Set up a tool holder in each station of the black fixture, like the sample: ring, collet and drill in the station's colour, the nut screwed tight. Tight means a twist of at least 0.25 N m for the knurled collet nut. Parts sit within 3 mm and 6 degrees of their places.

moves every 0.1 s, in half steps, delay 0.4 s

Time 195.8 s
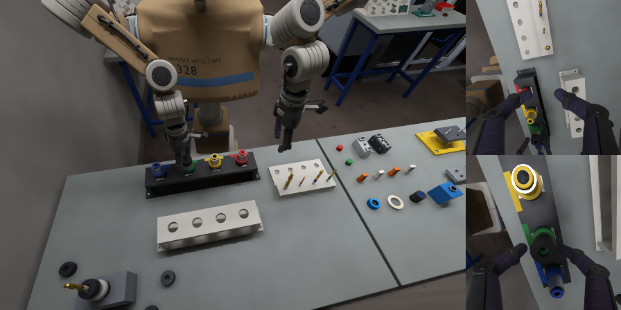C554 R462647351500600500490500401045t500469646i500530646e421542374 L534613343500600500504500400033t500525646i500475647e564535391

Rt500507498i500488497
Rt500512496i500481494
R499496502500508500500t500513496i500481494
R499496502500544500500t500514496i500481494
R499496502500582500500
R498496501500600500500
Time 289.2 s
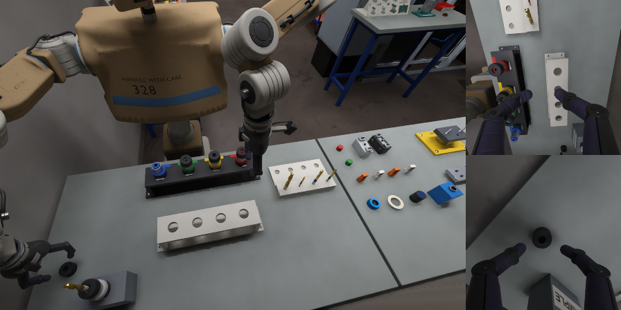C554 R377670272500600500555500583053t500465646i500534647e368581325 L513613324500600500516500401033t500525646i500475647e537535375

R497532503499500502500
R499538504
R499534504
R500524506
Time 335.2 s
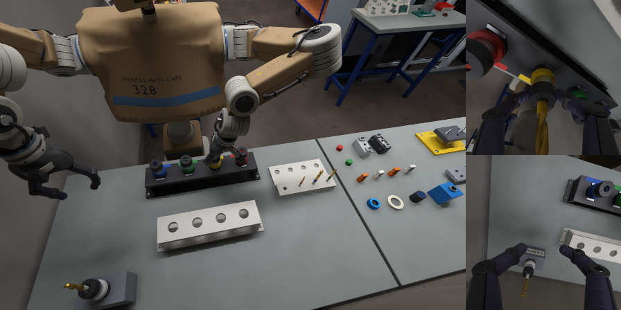C554 R410613304500600500592500539050t500466646i500533647e370535343 L486649355477594525427500432034t500525646i500474646e546558365

L498496501500568500500
L498496501500568500500
L497496503498568499500
L499496504498568499500e431474503
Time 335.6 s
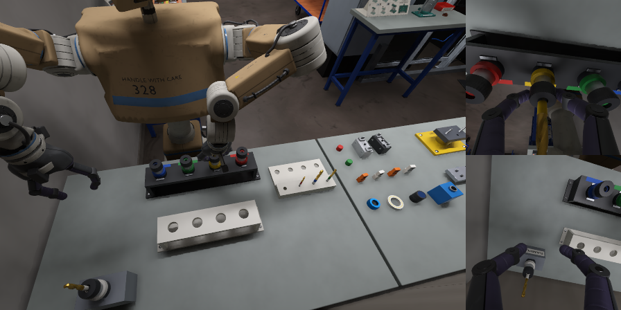C554 R410613304500600500592500539050t500466646i500533647e370535343 L486649355491594533403500475034t500525645i500474646e533554360

L499496504500568500500
L499496504500568500500
L499496504500570500500
L499496504500566500500
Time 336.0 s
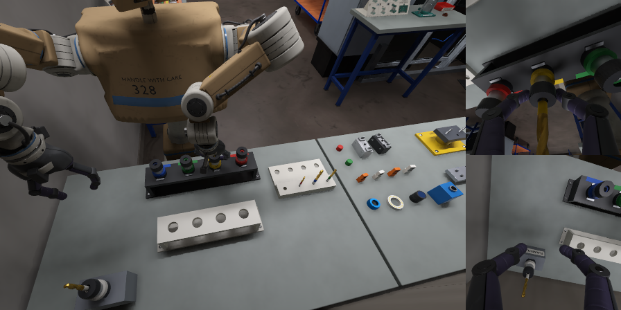C554 R410613304500600500592500539050t500466646i500533647e370535343 L486649355509594533403500525034t500525646i500474646e518549360

L501496502500542500500
Le494500500
hold
hold
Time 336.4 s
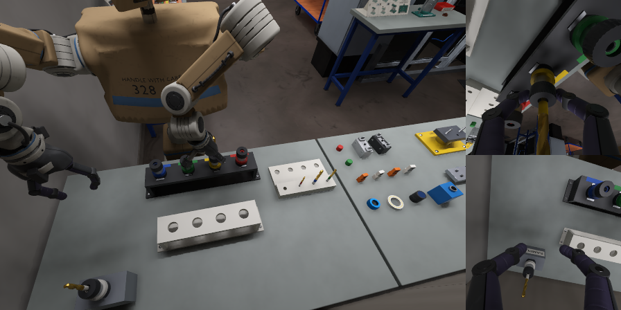C554 R410613304500600500592500539050t500466646i500533647e370535343 L485649355523594525426500567034t500525645i500474647e506546362

L501496502t500479492i500533486
Lt500492498i500512497
Lt500501500i500499500
Lt500503500i500497500
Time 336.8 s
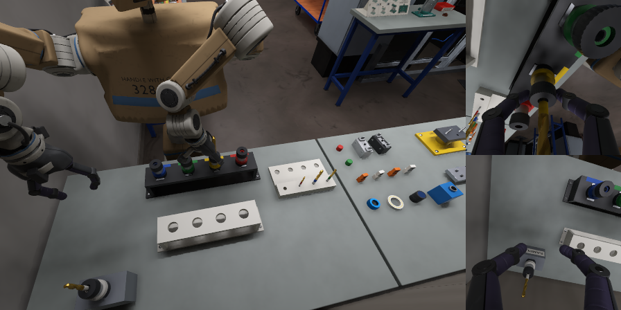C554 R410613304500600500592500539050t500466646i500533647e370535343 L485649355525594524430500572035t500525645i500474647e506546362

Lt500504500i500495500
Lt500508500i500492500
Lt500509500i500494500
L501498502t500505500
Lt500501500
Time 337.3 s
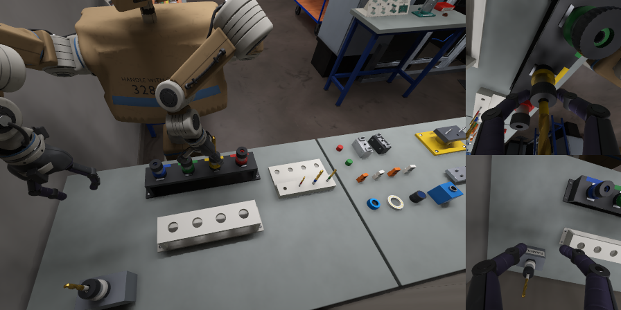C554 R410613304500600500592500539050t500466646i500533647e370535343 L485648355525594524431500572040t500528646i500472647e505545362

hold
hold
hold
L501480502
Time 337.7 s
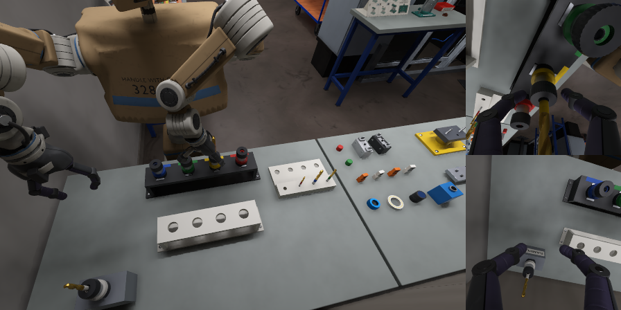C554 R410613304500600500592500539050t500466646i500533647e370535343 L486648355525594524431500573054t500535646i500465647e505545362

L501458502499496502500t500494500i500506499
L503430505497486503500t500488500i500512500
L505410505495476503500t500488500i500512500
L509396507495468503500t500496500i500504500
L510394509496466505500t500493498i500512497
L515394513495464505500t500497500i500504500
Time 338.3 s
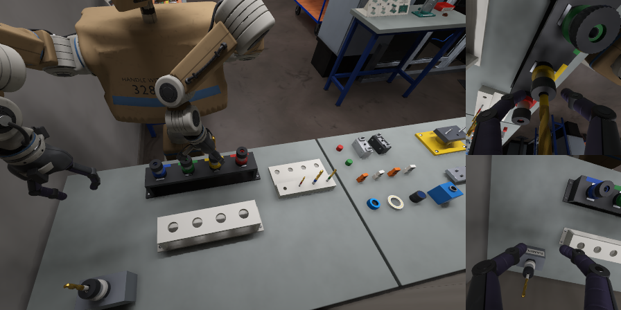C554 R410613304500600500592500539050t500466646i500533647e370535343 L486643355524594524430500571049t500533646i500467647e509540365

L522404519495464503500t500491498i500514496
L530432525498470501500t500499501i500499501
L541462530498476501500t500493498i500511497
L559496540496474501500t500503501i500495502
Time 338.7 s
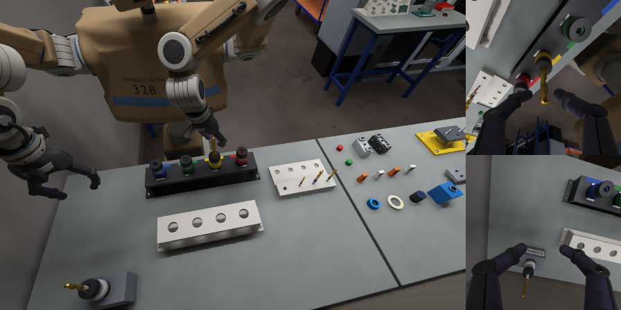C554 R410613304500600500592500539050t500466646i500533647e370535343 L487624356516596524417500556031t500524646i500476646e516531373

L572522545496470501500
L583536546496466501500
L586540541493464502500t500502501e596532542
L586540533494464500500
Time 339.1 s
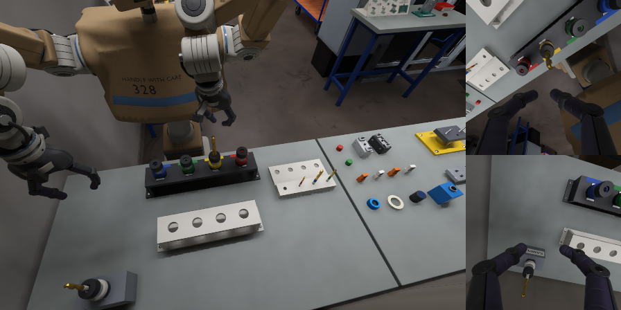C554 R410613304500600500592500539050t500466646i500533647e370535343 L494609361508597522406500534014t500517644i500486645e533525384

L583538523492464500500
L582540513492464498500
L580540504492464498500
L579540493493464496500
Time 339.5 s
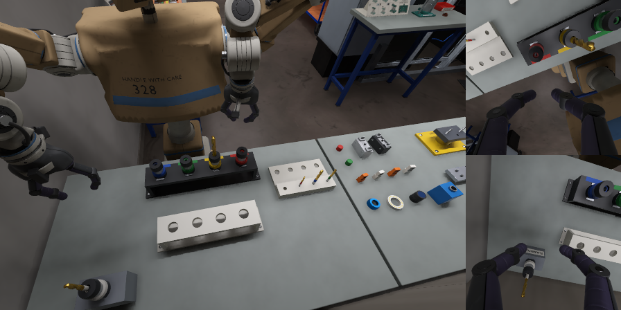C554 R411613304500600500592500539050t500466646i500533647e370535343 L512617369501598519400499509023t500521646i500481646e555532393

L580540483493464496500e539542524
L577538472491464495500e529536516
L575540463491464495500
L578542453491464493500
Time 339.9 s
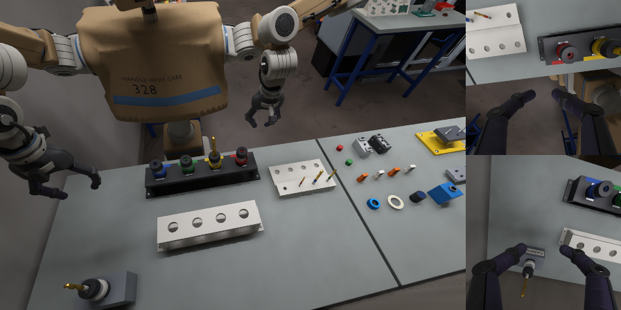C554 R411613304500600500592500539050t500466646i500533647e370535343 L530626371496599514402498482024t500521646i500480646e569543402

L576542443492466492500
L573538433494468492500
L568538430493470494500
L557546431491472493500e495534453
